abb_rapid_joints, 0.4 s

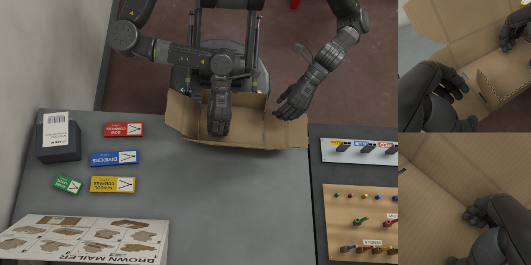R joints 72 24 -83 106 31 -85 79, 498 -22 767, 0 0 -100, 100 3 0, 61, tips 16 12 125, 21 89 125, 5 87 125, -12 90 122, -28 92 108. L joints 18 40 -15 123 53 -66 27, 444 158 798, -2 -45 -89, -96 25 -11, 35, tips 15 -25 123, 20 -77 125, 4 -73 124, -12 -74 122, -27 -76 110. Torso joints 210. Base. Camera 1062 -106 1920, -41 1 -91, -4 100 3
T_ROB_R: MoveAbsJ [71.8,23.6,-82.9,106.0,30.5,-85.4,79.3], vmax, fine, tool0;
T_ROB_R: g_MoveTo 60.7;
T_ROB_R: Set_thumb [15.7,12.0,124.5];
T_ROB_R: Set_index [20.6,88.6,125.4];
T_ROB_R: Set_middle [4.6,86.8,125.0];
T_ROB_R: Set_ring [-12.2,90.4,121.6];
T_ROB_R: Set_little [-27.9,91.5,108.3];
T_ROB_L: MoveAbsJ [17.9,40.2,-14.7,122.8,53.4,-65.8,27.3], vmax, fine, tool0;
T_ROB_L: g_MoveTo 35.0;
T_ROB_L: Set_thumb [14.6,-24.9,123.2];
T_ROB_L: Set_index [20.3,-77.2,124.9];
T_ROB_L: Set_middle [4.3,-72.6,124.3];
T_ROB_L: Set_ring [-12.4,-73.7,122.1];
T_ROB_L: Set_little [-26.9,-75.9,109.8];
Set_torso [210.3];
Set_base [0.0,0.0,0.0];

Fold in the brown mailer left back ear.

T_ROB_R: MoveAbsJ [71.1,23.7,-83.7,105.9,29.8,-85.1,79.6], vmax, fine, tool0;
T_ROB_R: g_MoveTo 68.0;
T_ROB_R: Set_thumb [15.2,5.3,124.7];
T_ROB_R: Set_index [20.6,88.8,125.4];
T_ROB_R: Set_middle [4.4,87.9,125.7];
T_ROB_R: Set_ring [-12.2,90.2,121.6];
T_ROB_R: Set_little [-27.6,92.7,108.1];
T_ROB_L: MoveAbsJ [31.8,38.9,-14.1,94.6,81.8,-65.4,1.1], vmax, fine, tool0;
T_ROB_L: g_MoveTo 53.6;
T_ROB_L: Set_thumb [15.3,-13.2,124.6];
T_ROB_L: Set_index [20.8,-81.5,125.7];
T_ROB_L: Set_middle [4.4,-80.0,125.4];
T_ROB_L: Set_ring [-12.4,-81.4,122.0];
T_ROB_L: Set_little [-27.9,-83.9,108.8];
Set_base [0.0,0.1,0.0];
